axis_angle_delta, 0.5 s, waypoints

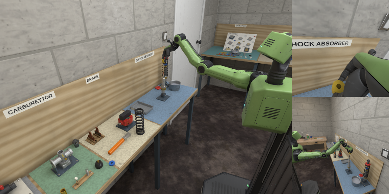R 717 -434 363, 27 21 -94, 63 -78 0, 14, tips 15 27 124, 16 66 125, 6 45 63, -10 42 56. Base. Camera 291 878 768, 37 -80 -48, -92 -40 -3

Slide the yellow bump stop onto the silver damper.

position: -0.1 0.1 -2.2; gripper: 0.0; thumb: 0.3 1.3 -0.3; index: 0.2 -1.4 -0.4; middle: 0.0 0.1 -0.1; ring: -0.1 0.1 -0.1
base: 0.0 0.0 0.0
